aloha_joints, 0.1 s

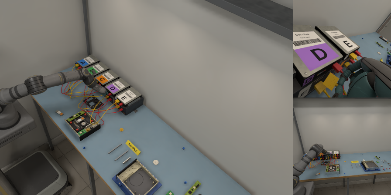R joints 50 56 54 83 87 -58 -64, 605 -209 78, 27 7 -96, 23 -97 -1, 0, tips 15 30 91, 17 42 92, 5 37 54. Torso joints 564. Base. Camera -65 -1083 1203, 55 43 -72, 68 -72 10
[0.878, 0.984, 0.949, 1.448, 1.527, -1.007, -1.114, 0.00, 0.015, 0.030, 0.091, 0.017, 0.042, 0.092, 0.005, 0.037, 0.054, 0.564, 0.000, 0.000, 0.000]

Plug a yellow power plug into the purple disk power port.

[0.749, 1.006, 0.889, 1.354, 1.518, -1.169, -1.148, 0.00, 0.015, 0.034, 0.089, 0.017, 0.037, 0.089, 0.005, 0.038, 0.054, 0.564, 0.000, 0.000, 0.000]
